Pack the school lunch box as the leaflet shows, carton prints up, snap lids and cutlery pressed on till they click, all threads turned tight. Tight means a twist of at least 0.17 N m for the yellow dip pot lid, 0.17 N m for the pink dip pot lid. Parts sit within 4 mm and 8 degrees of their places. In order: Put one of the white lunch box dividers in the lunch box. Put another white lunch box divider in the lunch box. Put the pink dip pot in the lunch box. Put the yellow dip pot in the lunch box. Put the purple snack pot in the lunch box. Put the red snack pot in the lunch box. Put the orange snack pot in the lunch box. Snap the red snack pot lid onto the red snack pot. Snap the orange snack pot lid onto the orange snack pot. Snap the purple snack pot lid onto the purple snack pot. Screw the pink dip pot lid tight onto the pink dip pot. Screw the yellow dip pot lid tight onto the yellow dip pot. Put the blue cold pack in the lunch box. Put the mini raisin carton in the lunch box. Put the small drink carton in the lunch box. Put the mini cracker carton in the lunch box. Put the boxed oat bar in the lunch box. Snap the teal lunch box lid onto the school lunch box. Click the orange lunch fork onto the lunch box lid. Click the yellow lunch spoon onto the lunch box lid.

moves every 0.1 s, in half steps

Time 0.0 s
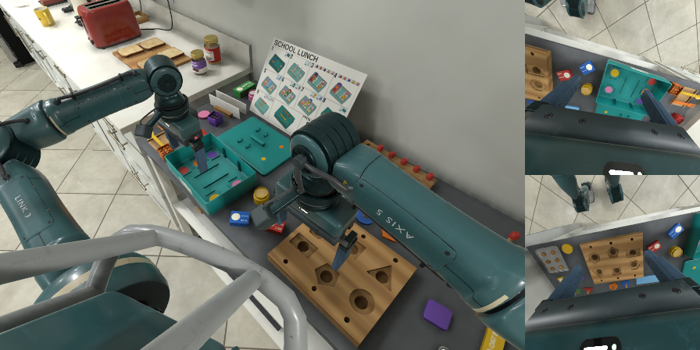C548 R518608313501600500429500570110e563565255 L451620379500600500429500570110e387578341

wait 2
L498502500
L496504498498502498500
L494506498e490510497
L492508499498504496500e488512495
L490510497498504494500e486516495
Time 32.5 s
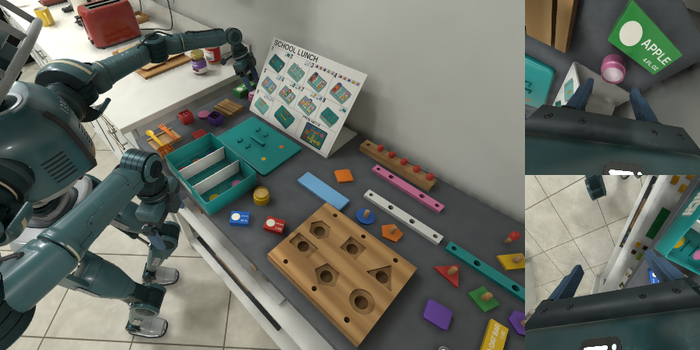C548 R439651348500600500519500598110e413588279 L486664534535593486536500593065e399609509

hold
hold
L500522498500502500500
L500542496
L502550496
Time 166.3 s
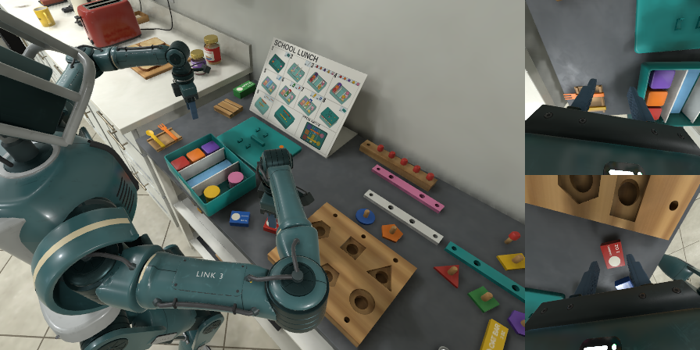C548 R505667365500600500465500406049e510604291 L431651470500600500544500410056e357602469

R494540502500502500500
R496546500
R498542500e500510506
R500534500
R500524500
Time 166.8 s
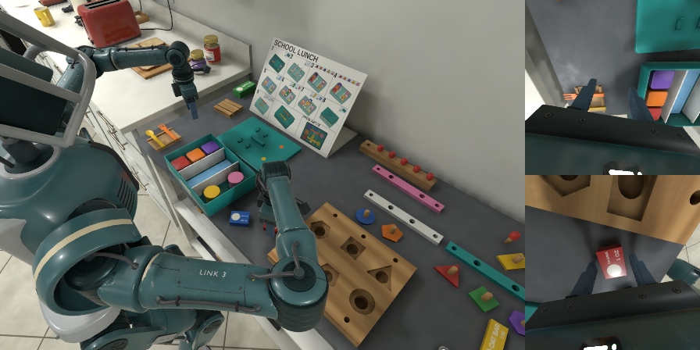C548 R504677365500600500465500406058e511608292 L431651470500600500544500410056e357602469

R500512500
hold
R500500500
hold
R500500500500500500479
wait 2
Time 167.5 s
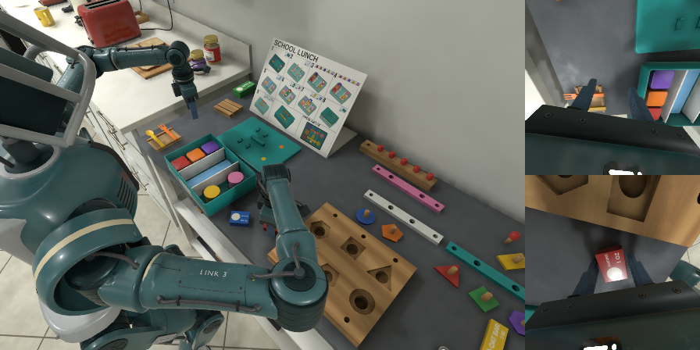C548 R505679365501600500465500406048e511608292 L431651470500600500544500410056e357602469

hold
hold
hold
R500500500500500500495
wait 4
R500480500
R500458500
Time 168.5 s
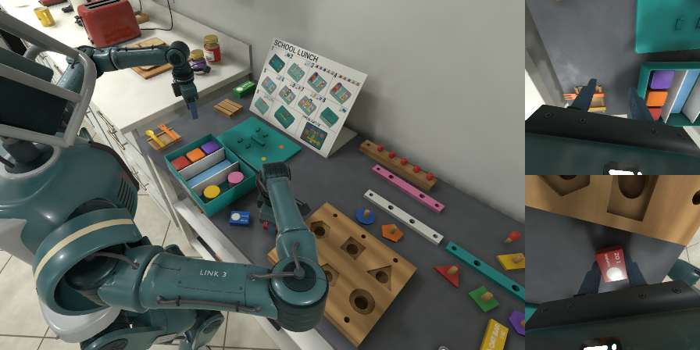C548 R505676365501600500465500406041e511608292 L432651470500600500544500410056e357602469

R500442500
R498434504
R483430523500498502500
R465434546500494502500
R449456572500472500500
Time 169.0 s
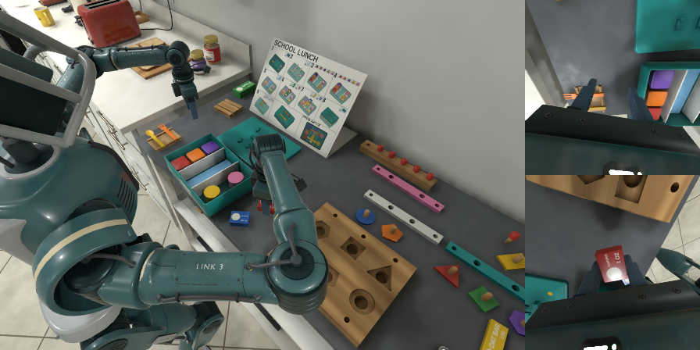C548 R500659372500600500468500405041e511601296 L431651470500600500544500410056e357602469

R436484588500450500500e499484602
R430500595500444500500
R430504595502446500500
R430508593502448500500
R432506593502448500500
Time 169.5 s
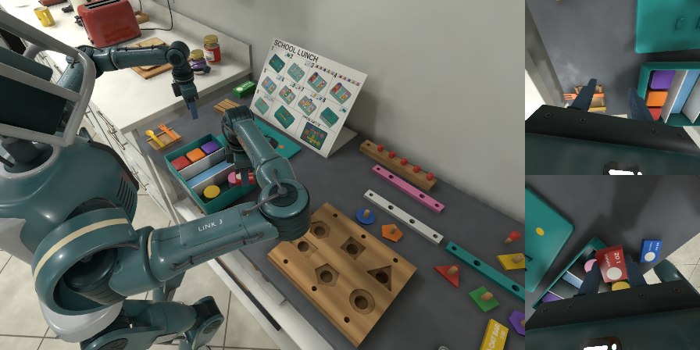C548 R481659397500600499519499402041e508600324 L431651470500600500544500410056e357602469

R430506595502448500500
R432506595502450500500
R436506588502452500500
R443504578502458500500
R458504559502468500500
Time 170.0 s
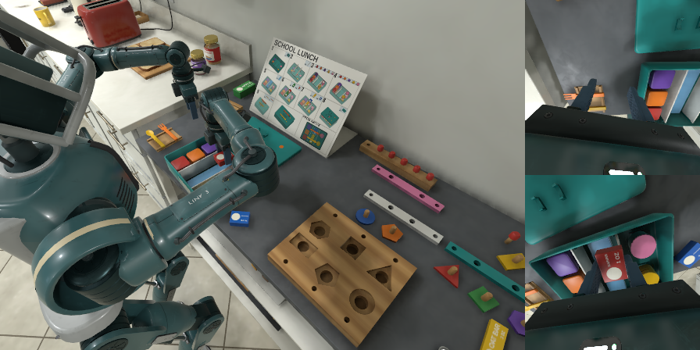C548 R464661420500600499558500419041e495602350 L431651470500600500544500410056e357602469

R473502540502478500500
R487500519
hold
hold
R502500500500500500500
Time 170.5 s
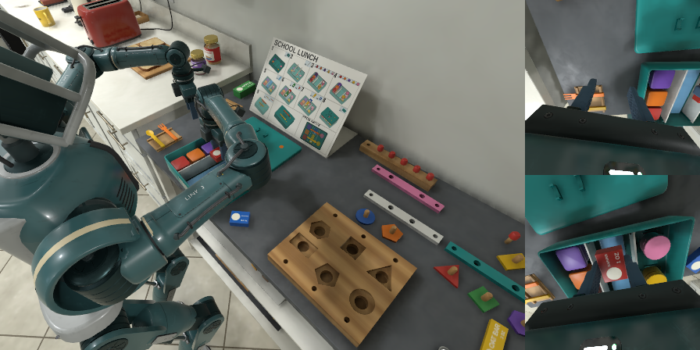C548 R461661424500600500564500423041e491603355 L431651470500600500544500410056e357602469

hold
hold
hold
R502506500
R504514500
R504530500
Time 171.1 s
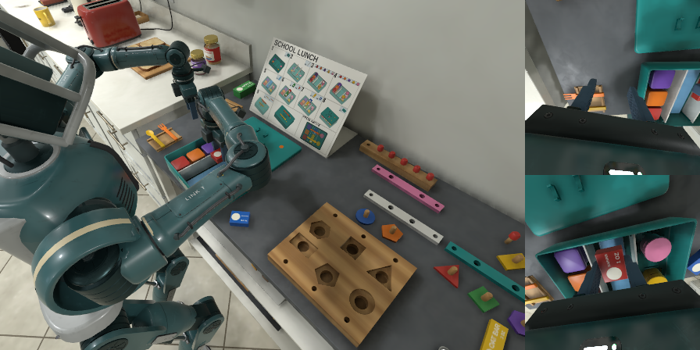C548 R462662424500600500564500423041e491603355 L431651470500600500544500410056e357602469

R502544500
R500548502
R500544500
R500536500
R500524500
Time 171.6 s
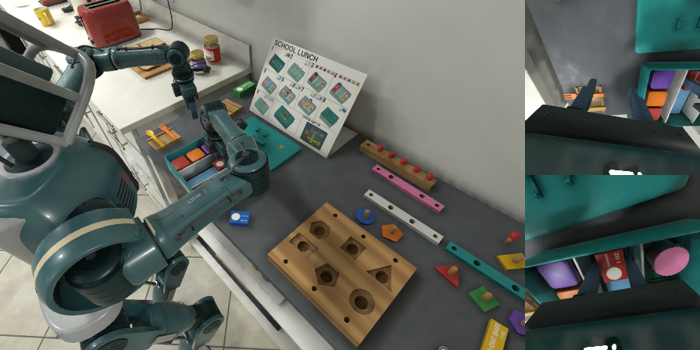C548 R462674424500600500564500423041e490609355 L431651470500600500544500410056e357602469

R500512500
R500504500
hold
hold
R500502500500500500510
R500500500500500500508
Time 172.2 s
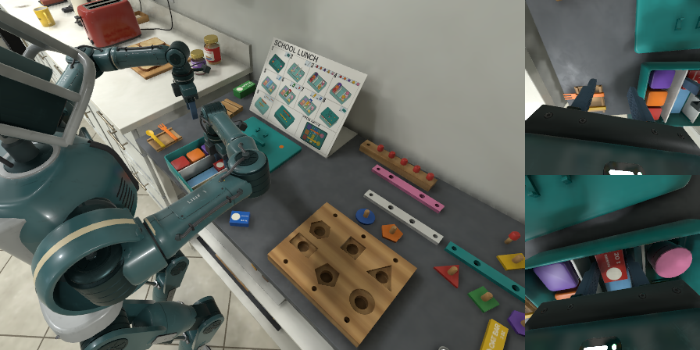C548 R462675424500600500564500423046e490610355 L431651470500600500544500410056e357602469

hold
hold
hold
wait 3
R500478500
R500456500
